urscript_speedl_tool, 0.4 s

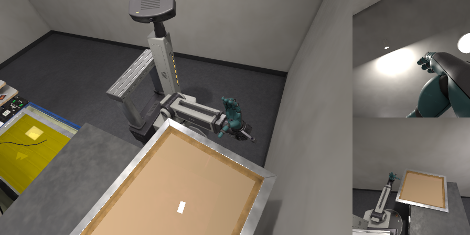R 95 558 367, -75 -48 -46, 23 -84 50, 93, tips 15 -28 111, 21 121 107, 4 123 111, -12 123 108, -30 117 86. Camera 1871, -13 81 58, 99 16 0

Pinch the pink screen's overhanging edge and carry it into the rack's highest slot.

speedl(in_tool([-0.025, -0.074, -0.044, 0.00, 0.00, 0.00]), a=5)
rq_move(0)
set_thumb([0.000, 0.000, 0.000])
set_index([0.000, 0.000, 0.000])
set_middle([0.000, 0.000, 0.000])
set_ring([0.000, 0.000, 0.000])
set_little([0.000, 0.000, 0.000])
